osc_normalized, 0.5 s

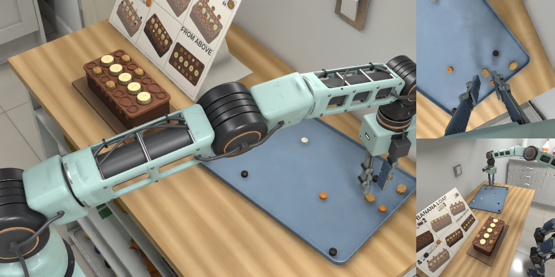R 712 -157 63, 0 0 -100, 95 -32 0, 30. Base. Camera -61 -625 1066, 41 56 -72, 81 -59 0

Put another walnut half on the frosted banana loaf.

[-0.001, -0.002, -0.050, 0.000, 0.001, 0.042, 0.57, 0.000, 0.000, 0.000]
